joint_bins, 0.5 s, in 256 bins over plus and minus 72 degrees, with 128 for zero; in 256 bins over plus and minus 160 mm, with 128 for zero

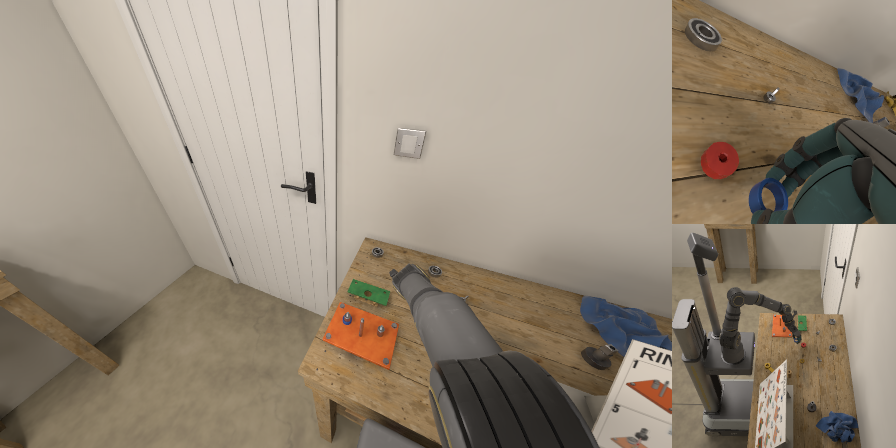R joints -76 19 -53 117 -30 47 99, 443 89 68, 0 0 -100, 60 -80 0, 20, tips 13 22 104, 20 55 106, 5 54 106. Torso joints 477. Base. Camera 19 193 644, 74 31 -60, 39 -92 0

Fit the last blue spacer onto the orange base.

107 129 139 123 131 147 148 17 127 128 128 128 128 128 128 128 128 128 128 128 128
